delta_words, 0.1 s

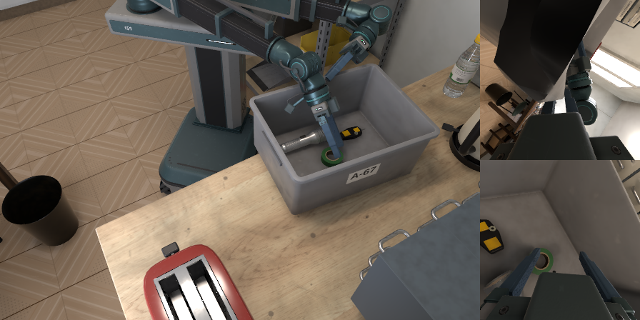R 246 790 646, 39 72 -57, -30 -48 -82, 80. L 228 694 824, -67 32 -67, 23 -77 -60, 17. Camera 869, -2 79 61, 100 3 0

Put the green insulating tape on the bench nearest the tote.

R right 5 down 17 away 12 tipaway 8 L up 1 cw 1 close 17
